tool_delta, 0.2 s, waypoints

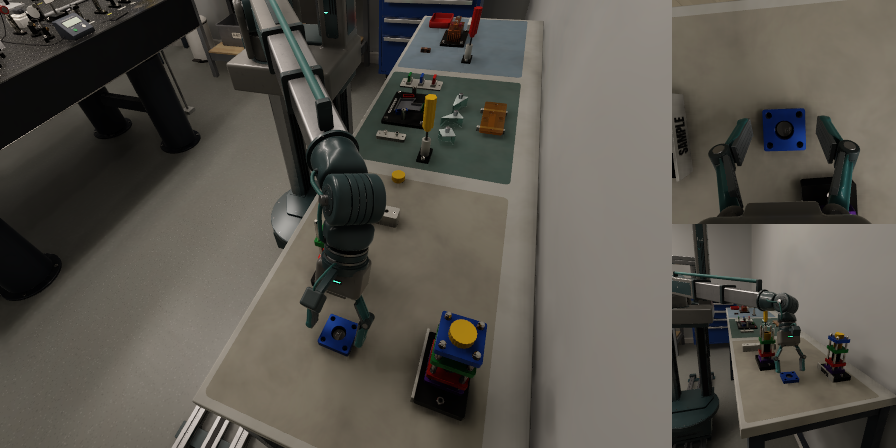R -45 532 245, -18 91 -38, -91 0 41, 73. Camera 572, -6 75 66, 100 8 0

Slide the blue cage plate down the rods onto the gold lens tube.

R493500515500500501500
